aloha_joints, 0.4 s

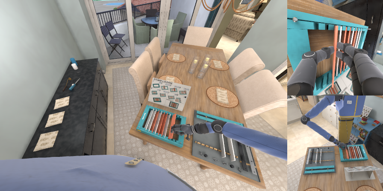R joints 59 55 -103 111 -29 -1 43, 537 -115 89, -2 65 -76, 2 76 65, 1, tips 0 -12 176, 15 11 178, -15 11 178. Torso joints 928. Base. Camera 129 19 976, 61 23 -76, 35 -94 -1
[1.030, 0.952, -1.805, 1.941, -0.510, -0.013, 0.747, 0.01, 0.000, -0.012, 0.176, 0.015, 0.011, 0.178, -0.015, 0.011, 0.178, 0.928, 0.000, 0.000, 0.000]

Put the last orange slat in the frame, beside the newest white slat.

[0.996, 0.921, -1.815, 1.926, -0.458, -0.068, 0.727, 0.00, 0.000, 0.009, 0.166, 0.015, -0.006, 0.170, -0.015, -0.004, 0.171, 0.928, 0.000, 0.000, 0.000]
